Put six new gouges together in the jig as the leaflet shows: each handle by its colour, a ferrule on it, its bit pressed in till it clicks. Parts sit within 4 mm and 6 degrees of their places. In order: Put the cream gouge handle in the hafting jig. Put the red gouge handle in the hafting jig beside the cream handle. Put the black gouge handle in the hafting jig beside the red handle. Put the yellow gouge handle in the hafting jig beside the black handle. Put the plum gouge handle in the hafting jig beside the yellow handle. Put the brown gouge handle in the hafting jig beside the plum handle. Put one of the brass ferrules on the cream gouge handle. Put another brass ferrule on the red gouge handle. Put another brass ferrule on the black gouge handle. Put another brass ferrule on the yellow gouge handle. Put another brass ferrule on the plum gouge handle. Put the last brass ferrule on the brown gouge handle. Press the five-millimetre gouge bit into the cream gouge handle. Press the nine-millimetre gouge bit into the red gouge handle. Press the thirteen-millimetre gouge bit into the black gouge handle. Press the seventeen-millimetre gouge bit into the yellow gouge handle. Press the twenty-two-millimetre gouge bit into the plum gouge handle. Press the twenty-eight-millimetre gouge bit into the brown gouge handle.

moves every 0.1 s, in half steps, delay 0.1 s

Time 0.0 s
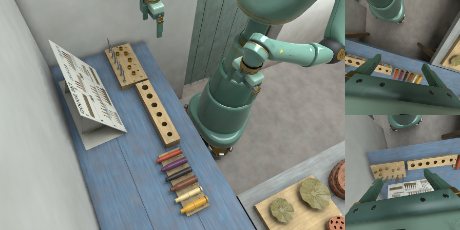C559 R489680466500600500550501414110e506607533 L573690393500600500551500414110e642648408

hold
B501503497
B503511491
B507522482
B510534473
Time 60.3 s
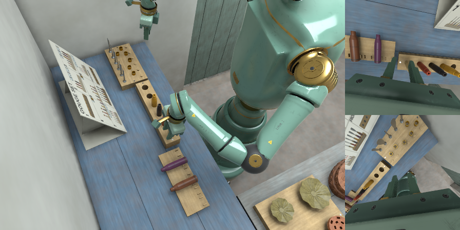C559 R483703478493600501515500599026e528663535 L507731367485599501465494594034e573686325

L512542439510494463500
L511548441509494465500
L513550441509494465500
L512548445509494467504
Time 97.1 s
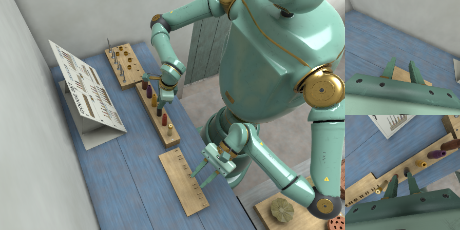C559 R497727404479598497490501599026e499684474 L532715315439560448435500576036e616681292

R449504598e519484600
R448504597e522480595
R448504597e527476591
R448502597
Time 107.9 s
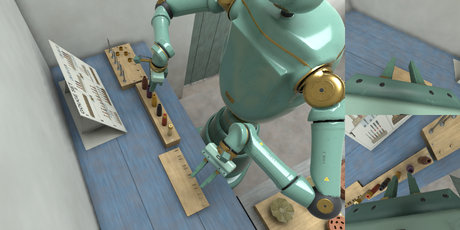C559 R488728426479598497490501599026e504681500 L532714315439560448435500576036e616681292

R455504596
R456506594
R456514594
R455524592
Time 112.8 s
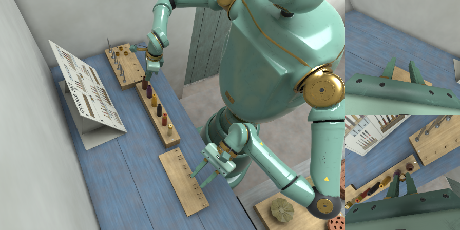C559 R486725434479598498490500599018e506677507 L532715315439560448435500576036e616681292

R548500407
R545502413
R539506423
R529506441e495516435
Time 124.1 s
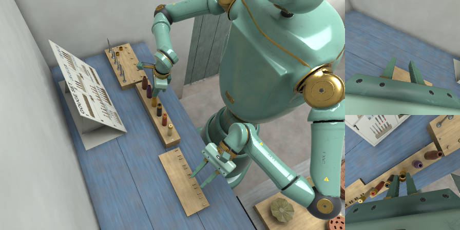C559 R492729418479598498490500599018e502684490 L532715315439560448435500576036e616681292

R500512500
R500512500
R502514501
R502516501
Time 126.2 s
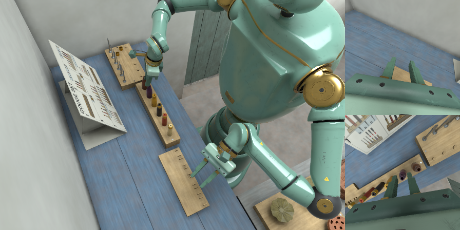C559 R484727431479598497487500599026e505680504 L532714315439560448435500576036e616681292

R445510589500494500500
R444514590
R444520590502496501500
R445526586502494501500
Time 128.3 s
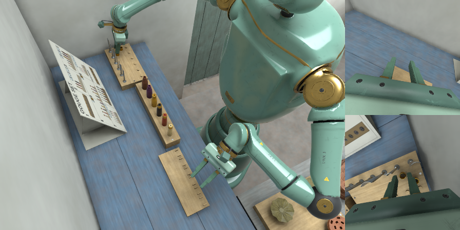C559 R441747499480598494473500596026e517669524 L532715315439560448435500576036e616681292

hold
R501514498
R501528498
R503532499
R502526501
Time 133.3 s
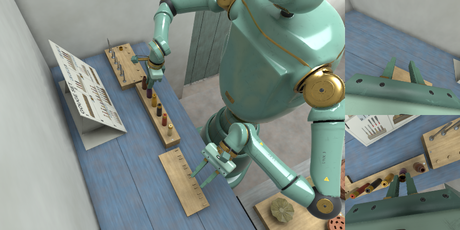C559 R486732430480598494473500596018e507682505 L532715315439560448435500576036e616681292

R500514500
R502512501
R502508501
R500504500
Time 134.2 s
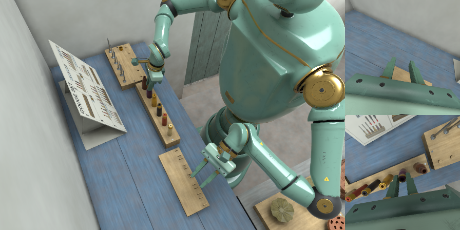C559 R486735430480598494473500596032e508684505 L532715315439560448435500576036e616681292

hold
R502490501
R501476503
R488466521499502502500
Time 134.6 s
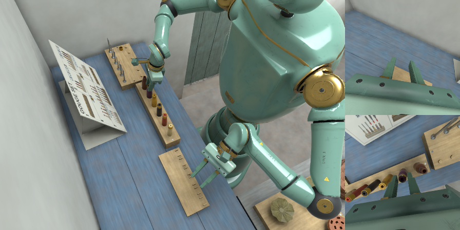C559 R486734430480598494473500596026e508683505 L532715315439560448435500576036e616681292

R471464551500506504500
R458474578499510506500
R453494591499512506500
R450508596501512507500
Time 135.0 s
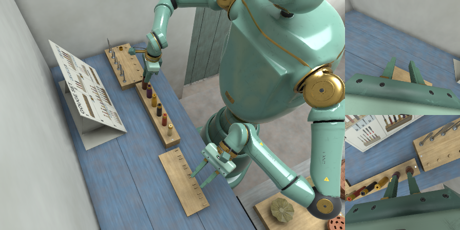C559 R481728440477597495477500597026e510676513 L532715315439560448435500576036e616681292

R449516598501512507500
R450522596500512509500
R451526594500512509500
R451528594500512509500
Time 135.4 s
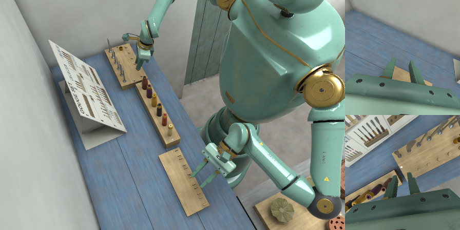C559 R471731460471596497486499599026e517666526 L532715315439560448435500576036e616681292

R452528593500512509500
R451530594500512509500
R452530593500512509500
R452530593500512509500
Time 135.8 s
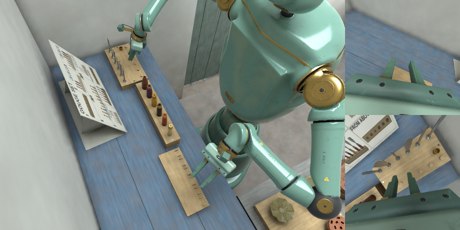C559 R460737480465594499494499600026e522658532 L532715315439560448435500576036e616681292

R452530593500512509500
R455528587499512506500
R461524577499510506500
R471518559500508504500
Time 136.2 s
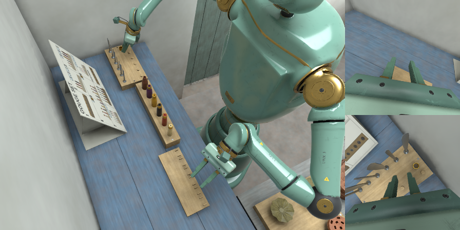C559 R450744499460592501503500600026e523656533 L532715315439560448435500576036e616681292

R480512539500506504500
R490508522
hold
hold
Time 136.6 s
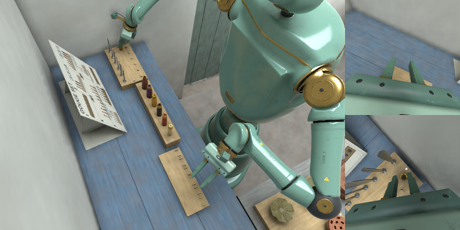C559 R445747509458591503507500600026e523658533 L532715315439560448435500576036e616681292

hold
hold
hold
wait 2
R499514497
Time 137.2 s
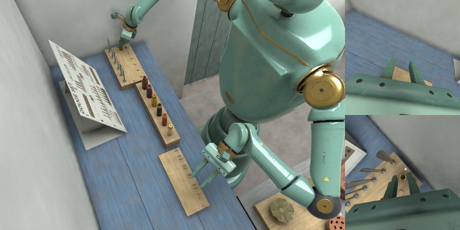C559 R445747509458591503507500600026e523658533 L532715315439560448435500576036e616681292

R499528497
R500532500
R502526501
R502514501
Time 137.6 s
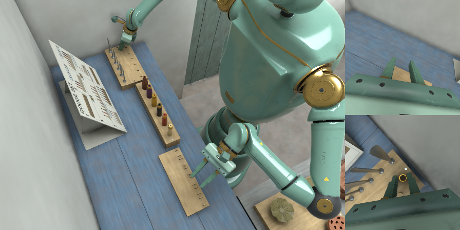C559 R445752509458591503507500600026e523661532 L532715315439560448435500576036e616681292

hold
hold
R501500498500500500474
hold
hold
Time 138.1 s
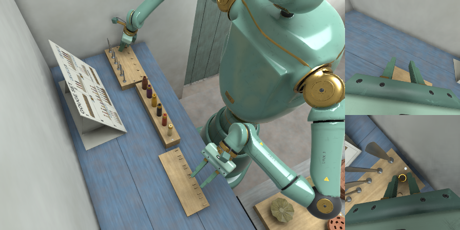C559 R445753509458591503507500600018e523663532 L532715315439560448435500576036e616681292

hold
R500496500
R500482500
R503466495
R516456472
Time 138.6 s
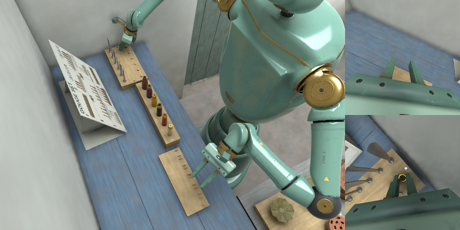C559 R445752509458591503507500600018e523661532 L532715315439560448435500576036e616681292

R530452446
R543460423
R550468411
R552472408
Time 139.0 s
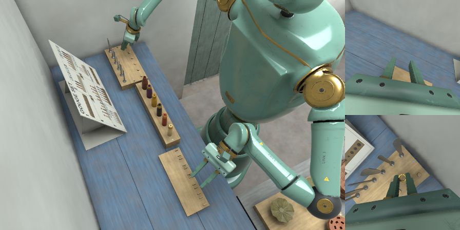C559 R451743498458590503507500600018e524655534 L532715315439560448435500576036e616681292

R552474408
R552474408
R551474405
R550474407
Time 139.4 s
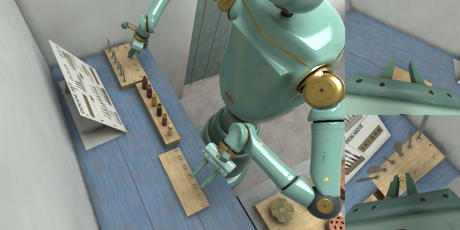C559 R462737479457590503507500600018e522658532 L532715315439560448435500576036e616681292

R552474408
R552474408
R550474411
R545478420
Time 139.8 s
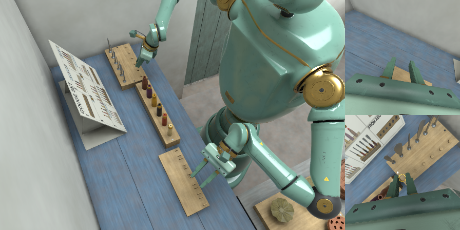C559 R473731459458590503507501600018e518670526 L532715315439560448435500576036e616681292

R539480430
R526486450
R517492470
R507496488
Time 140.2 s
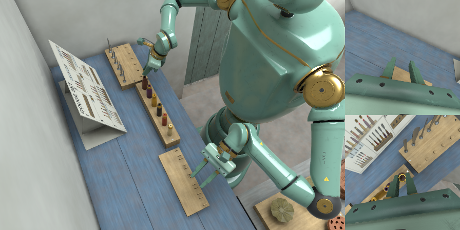C559 R481727445457590503507500600018e513680515 L532715315439560448435500576036e616681292

hold
R500500500
hold
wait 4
R496506503
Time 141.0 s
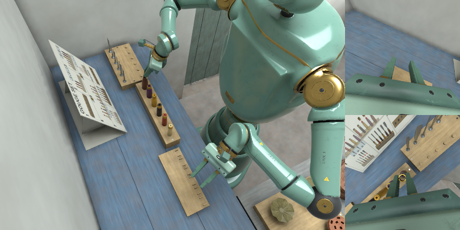C559 R482726443458591503507500600018e513681513 L532715315439560448435500576036e616681292

R492510502
R493512501
R494512499
R497510501
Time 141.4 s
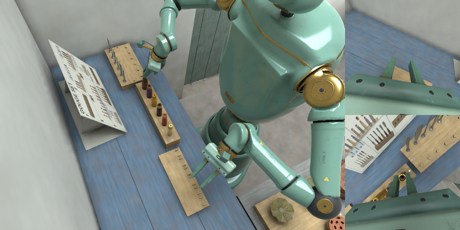C559 R481729443458591503507500600018e513681513 L532715315439560448435500576036e616681292

R500510500
R500512500
R500514500
R500514500
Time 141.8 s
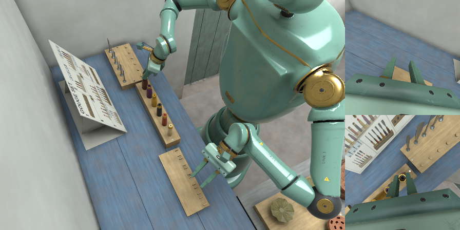C559 R480731443458591503507500600018e514682513 L532715315439560448435500576036e616681292

R500514500
R500512500
R502508501
R502504501
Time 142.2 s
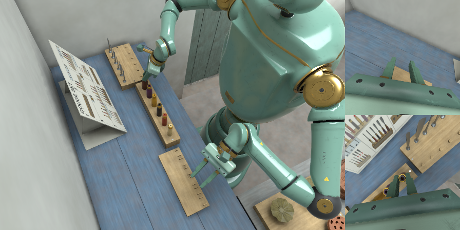C559 R480734443458591503507500600018e514683513 L532715315439560448435500576036e616681292

hold
R500502500
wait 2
R500502500501500498515
R500502500501500498509
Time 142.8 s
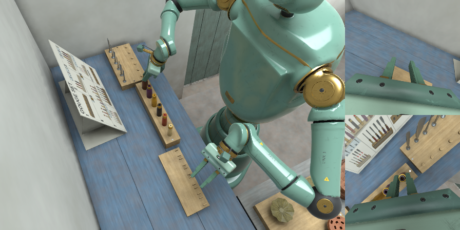C559 R481734443457590503507501600018e514683513 L532715315439560448435500576036e616681292

hold
hold
R500496500
R499482502
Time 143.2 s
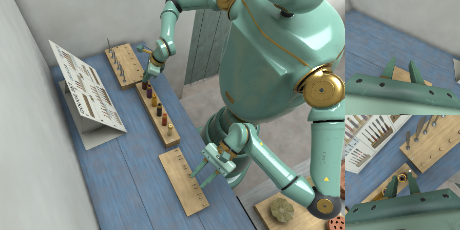C559 R480734443458591503507500600027e514684513 L532715315439560448435500576036e616681292

R495470504498504499503
R484472516496516495500
R470482529494526490495
R461494536493532487500
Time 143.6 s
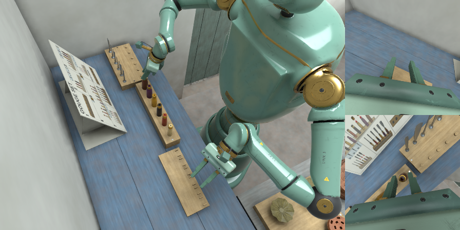C559 R479730444459591504512501599030e513681514 L532715315439560448435500576036e616681292

R461498537491536488494
R460500539491536488500
R461500537492534486500
R461500537492534486500
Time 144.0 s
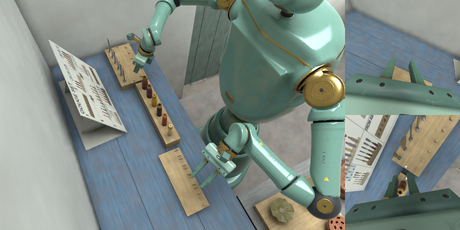C559 R471729452469595507537505593024e512677516 L532715315439560448435500576036e616681292

R461500537491534488500
R459498536491536488500
R461498537491536488503
R461500536491534488500
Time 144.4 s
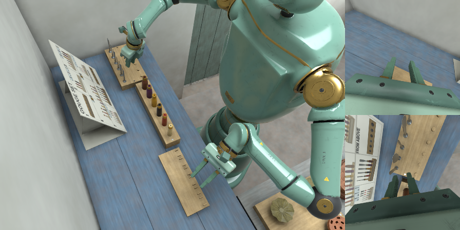C559 R462729460481598507560506580024e512674517 L532715315439560448435500576036e616681292

R460500535492534489494
R460500535492534489500
R461498533491534488500
R466498531492530489500
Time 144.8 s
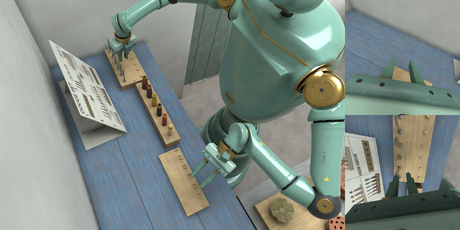C559 R453729468492600504579504562021e510673516 L532715315439560448435500576036e616681292

R471498527494526490500
R478500519497518494500
R487500511497510496500
R494500506500506500500
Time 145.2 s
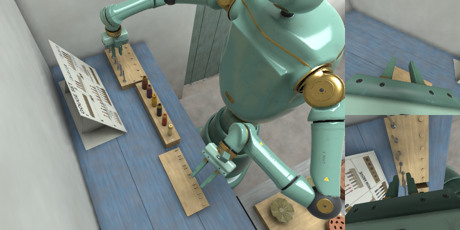C559 R447729473500600500589500545021e507672513 L532715315439560448435500576036e616681292

hold
R500498500500500500500
hold
hold
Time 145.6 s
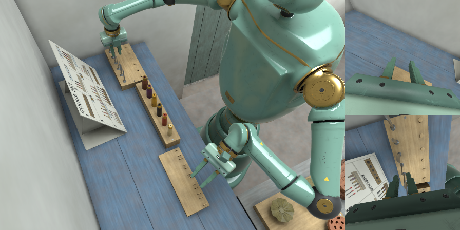C559 R446729474500600500590500543021e507672513 L532715315439560448435500576036e616681292

hold
hold
R499516502
R497534501
R497550501
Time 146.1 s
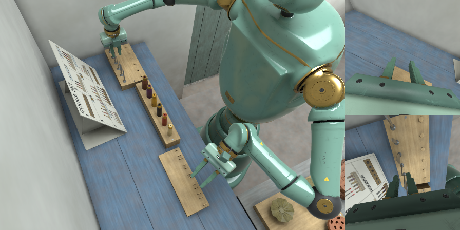C559 R446730474500600500590500543021e507673512 L532715315439560448435500576036e616681292

R500556500
R500548500
R500532500
R499516502
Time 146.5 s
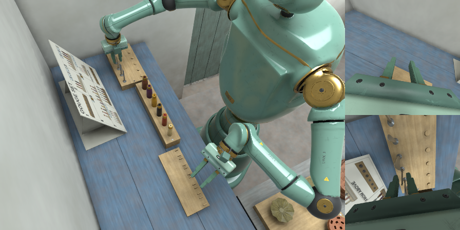C559 R446742474501600500590500543021e508677510 L532715315439560448435500576036e616681292

hold
hold
R502500501500500500479
hold
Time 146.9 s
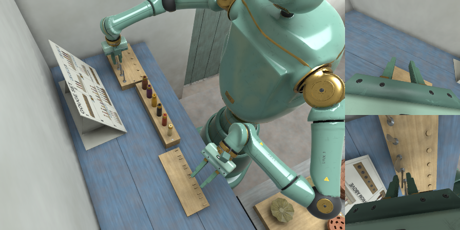C559 R446743474500600500590500543020e508678509 L532715315439560448435500576036e616681292

hold
hold
R500496500
R500482500
R501462498
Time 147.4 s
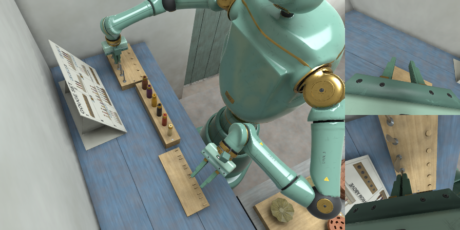C559 R446742474500600500590500543003e508678510 L532715315439560448435500576036e616681292

R501436498
R502414497
R505400491500500500500
R511394485
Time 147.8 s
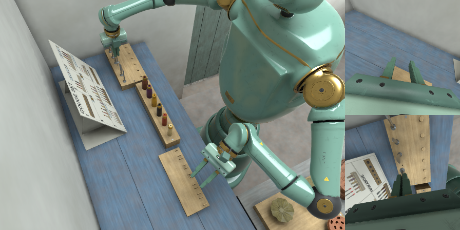C559 R446728474500600500590500543003e507673512 L532715315439560448435500576036e616681292

R517396473
R528410458
R544438435
R556466417
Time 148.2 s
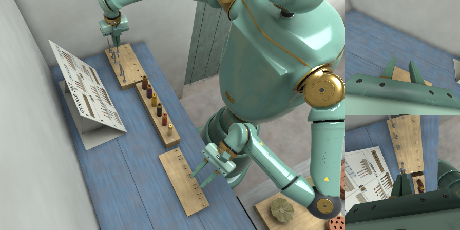C559 R451707467499600500590501543003e505664514 L532715315439560448435500576036e616681292

R561486408e481508469
R563496405
R562504406
R565504406
